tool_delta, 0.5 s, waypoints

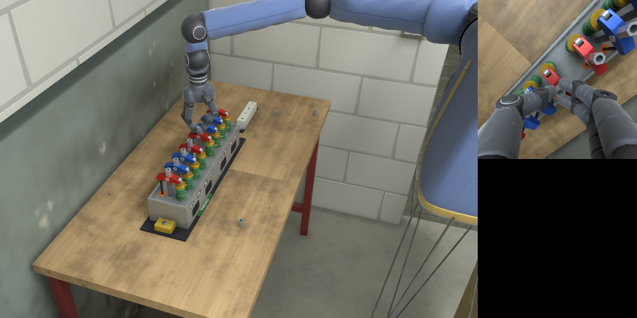R -132 957 1486, 0 100 -1, -92 0 -40, 1, tips 0 -12 175, 15 11 176, -15 12 177. Base. Camera 1162, 0 60 80, 100 0 0

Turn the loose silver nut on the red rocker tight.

R499501499500500526499t500499500i500500500m500500501 B500500500
